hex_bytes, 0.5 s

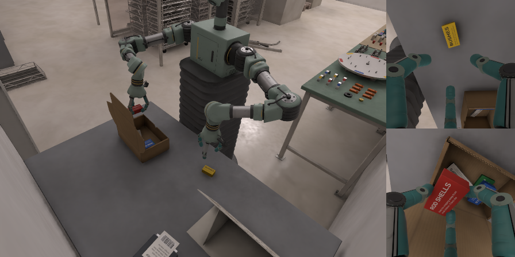R -266 804 1035, -12 99 -12, 59 -3 -81, 52, tips 0 -39 147, 28 16 146, -27 16 146. L 111 838 785, -5 100 2, -34 0 -94, 71, tips 0 44 146, 37 -22 146, -38 -22 146. Base. Camera 976, 3 67 74, 100 -5 0

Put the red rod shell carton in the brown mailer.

7EF95BCDD7FB7F478BBD280080080080080080080080080091E847A7A806863A327EC800800800800800800800800800800800800
